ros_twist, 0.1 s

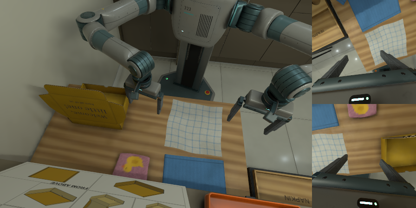R 624 -65 145, 0 0 -100, 0 -100 0, 128. L 574 352 210, 0 0 -100, 0 -100 0, 128. Base. Camera 988 145 835, -48 -21 -85, -40 92 1

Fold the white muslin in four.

right_twist: {linear: {x: 0.000, y: 0.000, z: 0.000}, angular: {x: 0.00, y: 0.00, z: 0.00}}
right_gripper: {position: 0.128}
left_twist: {linear: {x: 0.000, y: 0.000, z: 0.000}, angular: {x: 0.00, y: 0.00, z: 0.00}}
left_gripper: {position: 0.128}
cmd_vel: {linear: {x: 0.000, y: -0.002}, angular: {z: 0.53}}
